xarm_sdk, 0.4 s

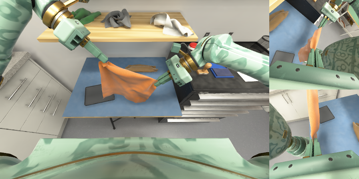R 362 -100 1060, -10 69 -72, 99 11 -3, 3. L 381 106 1177, -14 -62 -77, -90 -24 36, 2. Base. Head 0 58. Camera 127 0 1381, 53 0 -85, 0 -100 0
right.set_servo_cartesian([362.1, -99.5, 1060.0, -177.6, -43.9, 94.5])
right.set_gripper_position(21)
left.set_servo_cartesian([381.1, 106.3, 1177.2, 155.2, -31.4, -61.8])
left.set_gripper_position(15)
base.move(0.0, 0.0, 0.0)
head.move(-0.1, 58.0)

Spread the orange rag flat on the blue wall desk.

right.set_servo_cartesian([364.7, -128.2, 1084.1, -178.1, -36.4, 93.3])
right.set_gripper_position(8)
left.set_servo_cartesian([375.9, 97.1, 1158.4, 163.3, -33.8, -70.8])
left.set_gripper_position(0)
base.move(-0.1, 0.0, 0.0)
